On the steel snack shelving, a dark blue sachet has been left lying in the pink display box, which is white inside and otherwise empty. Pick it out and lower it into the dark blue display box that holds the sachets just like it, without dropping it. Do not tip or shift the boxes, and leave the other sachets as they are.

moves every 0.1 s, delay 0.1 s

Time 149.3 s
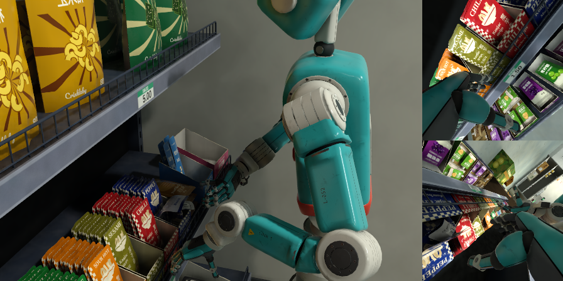C523 R498634472403525495512528405054t510498582i514563583m502563583r492563580l482564570e562608531 L495649425500600500596500472064t510508581i514431582m503430583r492430580l481431568e555610387

R496515487500487493500
R497514487500488494500
R496514487499488494500
R495515488499488494500
R492514490500489494500
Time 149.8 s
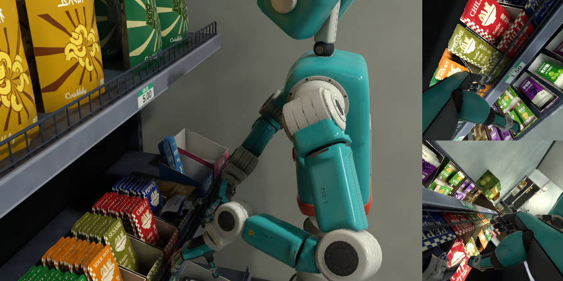C523 R496643465410536473536524410054t510498582i514563583m502563583r492563580l482564570e547604531 L495649425500600500596500472064t510508581i514431582m503430583r492430580l481431568e555610387

R487510494501492496500
R484507499500496498500
R485504501
R486501502
R490495503
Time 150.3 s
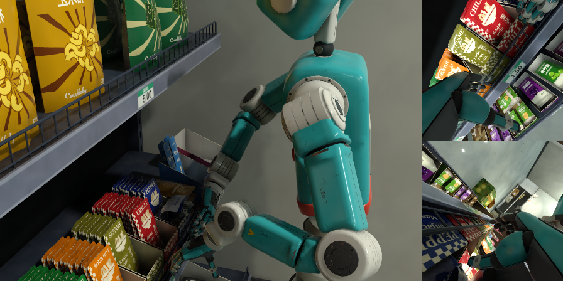C523 R489647463415540465546522414054t510498582i514563583m502563583r492563580l482564570e534599526 L495649425500600500596500472064t510508581i514431582m503430583r492430580l481431568e555610387

R493491504
R496488504
R496488504
R495488504
R495489505
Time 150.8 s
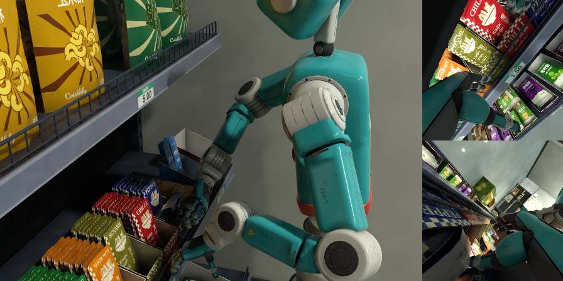C523 R485643465415540465546522414054t510498582i514563583m502563583r492563580l482564570e531594527 L495649425500600500596500472064t510508581i514431582m503430583r492430580l481431568e555610387

R494490507
R493491507
R492493507
R492495507
R492497506
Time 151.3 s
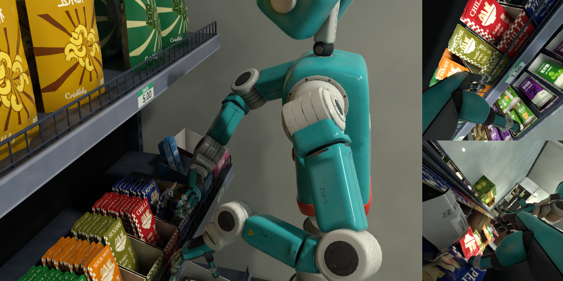C523 R480638468415540465546522414054t510499582i514563583m502563583r492563580l482564570e529589528 L495649425500600500596500472064t510508581i514431582m503430583r492430580l481431568e555610387

R492498506
R492499506
R491499506
R491499505
R493499505
